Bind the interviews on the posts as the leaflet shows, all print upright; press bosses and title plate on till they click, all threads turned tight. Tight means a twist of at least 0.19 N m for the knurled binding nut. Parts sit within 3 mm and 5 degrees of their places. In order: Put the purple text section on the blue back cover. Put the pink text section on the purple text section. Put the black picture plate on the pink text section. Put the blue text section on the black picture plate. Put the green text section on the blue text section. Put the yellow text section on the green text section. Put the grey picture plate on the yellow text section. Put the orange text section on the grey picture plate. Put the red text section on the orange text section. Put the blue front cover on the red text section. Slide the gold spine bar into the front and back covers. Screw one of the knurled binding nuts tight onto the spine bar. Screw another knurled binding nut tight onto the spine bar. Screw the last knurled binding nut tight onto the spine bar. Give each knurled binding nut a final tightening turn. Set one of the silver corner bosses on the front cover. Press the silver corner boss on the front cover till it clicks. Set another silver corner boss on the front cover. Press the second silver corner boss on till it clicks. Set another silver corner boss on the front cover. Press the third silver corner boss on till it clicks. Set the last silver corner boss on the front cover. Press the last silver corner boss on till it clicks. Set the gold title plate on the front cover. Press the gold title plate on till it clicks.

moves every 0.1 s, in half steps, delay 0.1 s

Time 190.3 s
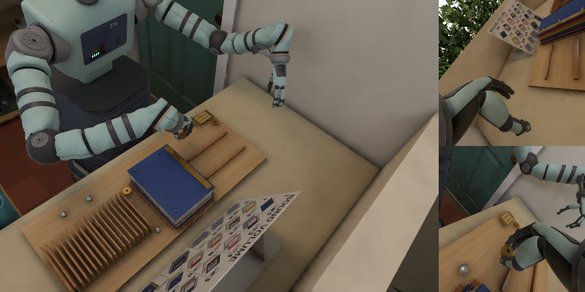C551 R490691410500600500564500577018t513524604i520556605m505555605e408656368 L566672444500600500482500598060t513497604i518424605m504424605e519666510

R473468429502488501500
R484496456
R492508478499496502500
R495504493
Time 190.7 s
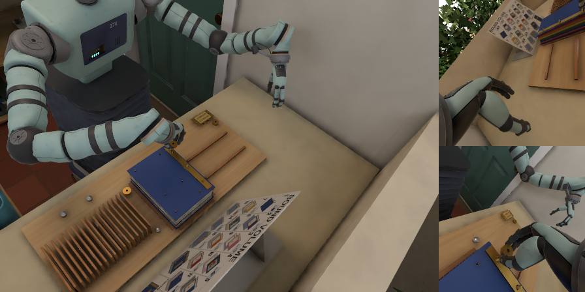C551 R485684395500600501557499582018t513525604i520556605m506555605e402652365 L565672444500600500482500598060t513497604i518424605m504424605e519666510

hold
hold
hold
R497500500
R497504497
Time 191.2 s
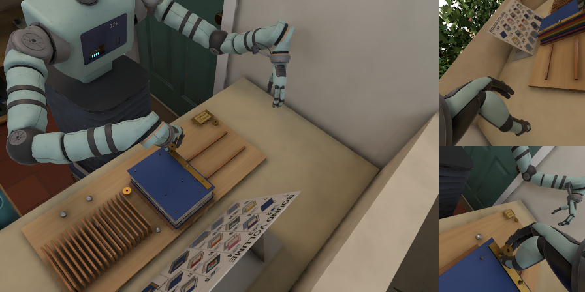C551 R484685394500600500556500583018t513525604i520556605m506555605e402652365 L565672444500600500482500598060t513497604i518424605m504424605e519666510

R498504499
R499504502
R497504503
hold
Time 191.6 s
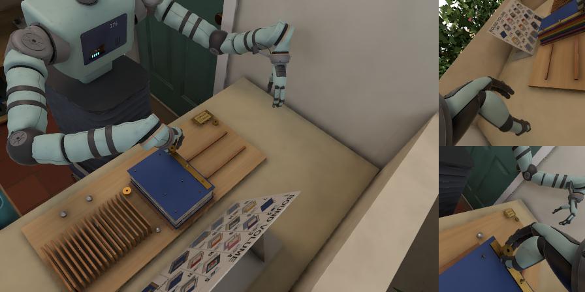C551 R484687393500600500556500583018t513525604i520556605m506555605e402653365 L566672444500600500482500598060t513497604i518424605m504424605e519666510

R497498500
R497498500
hold
hold
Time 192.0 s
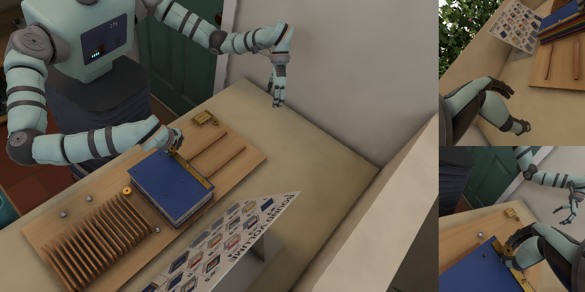C551 R484688393500600500556500583018t513525604i520556605m506555605e401653365 L565672444500600500482500598060t513497604i518424605m504424605e519666510

R499500502503500500500t500512497i499494498m499494498
R500504500507500501500t501514496i499492498m499492497
R498504499506500502500t501515495
R497502500504504501500t501516495m500492497
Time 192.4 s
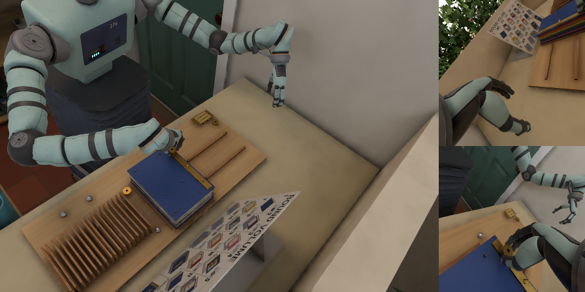C551 R484689393499600503556498583018t513525604i520556605m505554605e402654365 L565672444500600500482500598060t513497604i518424605m504424605e519666510

R497500500503528500500i499491497
R497498500500554500500
R496498502500564500500
R496498502500566500500
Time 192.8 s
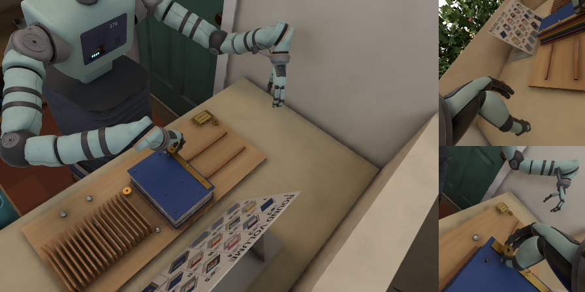C551 R484689393500600505577497564016t512525604i521555605m505553605e397654364 L565672444500600500482500598060t513497604i518424605m504424605e519666510

R499498502500566500500
R497498503500566500500
R497498503498566499500e494496498
R497498503498566499500
